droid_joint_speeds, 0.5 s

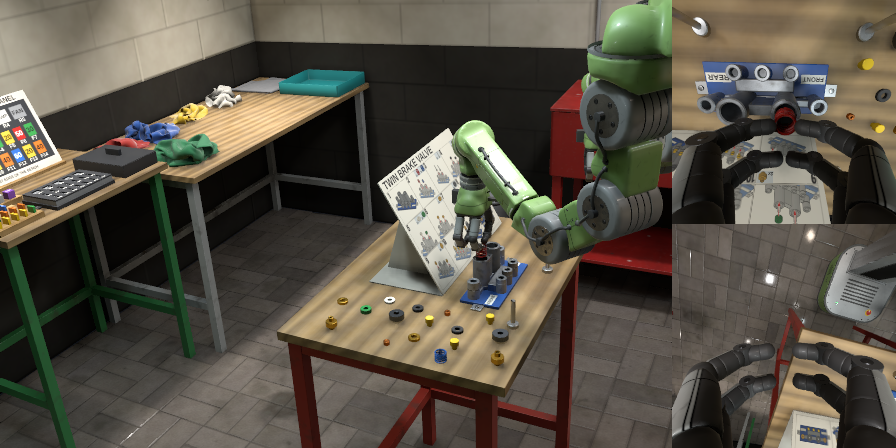R joints 58 -36 83 65 122 145 -43, 266 -491 127, 0 0 -100, -29 96 0, 16, tips 19 -16 131, 18 16 131, -18 16 131, -18 -17 131. L joints -35 2 37 78 107 162 52, 434 -48 109, 0 0 -100, 0 100 0, 17, tips 18 17 131, 18 -16 131, -18 -8 128, -18 10 128. Torso joints 799. Base. Camera -116 1402 882, 49 -77 -41, -86 -50 -9

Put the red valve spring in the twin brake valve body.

[0.00, 0.00, 0.00, 0.00, 0.00, 0.00, 0.00, 0.87, 0.000, 0.000, 0.000, 0.000, 0.000, 0.000, 0.000, 0.000, 0.000, 0.000, 0.000, 0.000, 0.00, 0.05, -0.15, 0.08, 0.09, -0.10, 0.09, 0.98, 0.000, 0.000, 0.000, 0.000, 0.000, 0.000, 0.000, 0.000, 0.000, 0.000, 0.000, 0.000, 0.000, 0.000, 0.000, 0.000]
